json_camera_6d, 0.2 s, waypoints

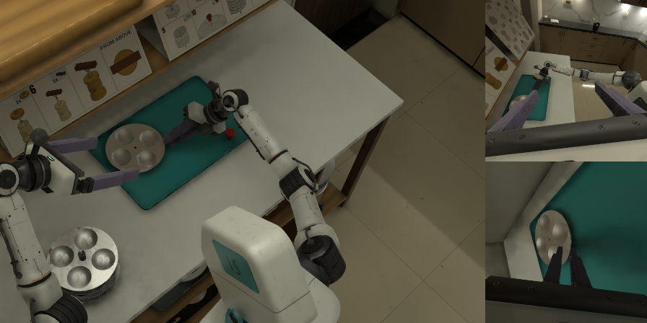R -215 -63 1965, -75 41 52, 65 32 68, 16. L -272 -6 1371, 64 -14 75, 72 47 -52, 128. Base. Camera 2466, 10 -52 -85
{"right": {"position": [-0.215, -0.063, 1.965], "rotation": [-0.115, -0.852, 0.511, 0.655, 0.322, 0.684], "gripper": 0.016}, "left": {"position": [-0.272, -0.006, 1.371], "rotation": [0.278, -0.872, -0.402, 0.716, 0.467, -0.519], "gripper": 0.128}, "base": [0.000, 0.000, 0.000]}

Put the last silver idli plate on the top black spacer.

{"right": {"position": [-0.216, -0.061, 1.967], "rotation": [-0.114, -0.854, 0.508, 0.651, 0.322, 0.687], "gripper": 0.016}, "left": {"position": [-0.272, -0.006, 1.371], "rotation": [0.278, -0.872, -0.402, 0.716, 0.467, -0.519], "gripper": 0.128}, "base": [0.000, 0.000, 0.000]}
